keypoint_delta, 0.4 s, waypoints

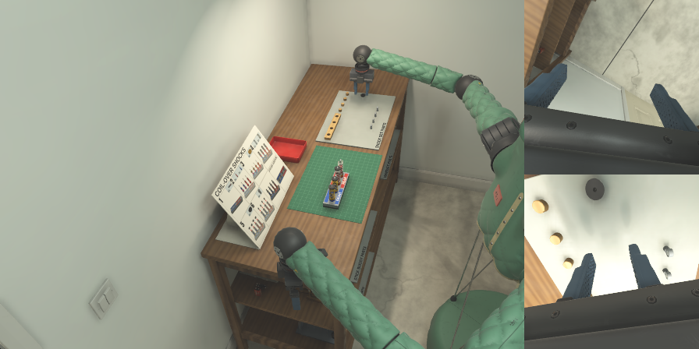R 339 1317 1979, 0 100 -1, 94 0 -35, 45. L -46 1164 763, 0 100 0, -3 0 -100, 110. Base. Camera 1395, -8 67 73, 99 12 0

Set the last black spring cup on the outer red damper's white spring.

R518516560500499502500499502 L500500500500500499500500499 B500500500
